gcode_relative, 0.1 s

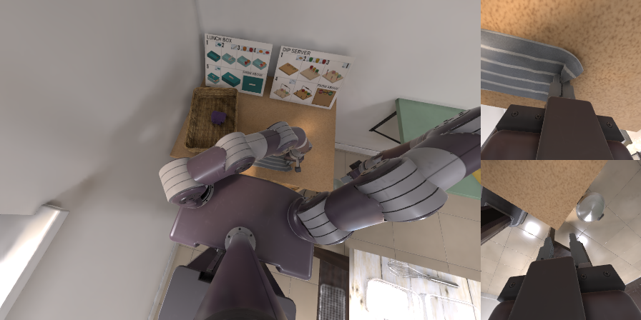R 309 -427 963, 1 -1 -100, 71 -71 1, 34. L 385 -176 814, 0 3 -100, 5 -100 -3, 6. Base. Camera -4 10 1693, 35 9 -93, 25 -97 0

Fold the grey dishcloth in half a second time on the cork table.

T2 G91 G1 X0.0 Y2.7 Z9.9 A-1.1 B0.2 C0.0 S3.7
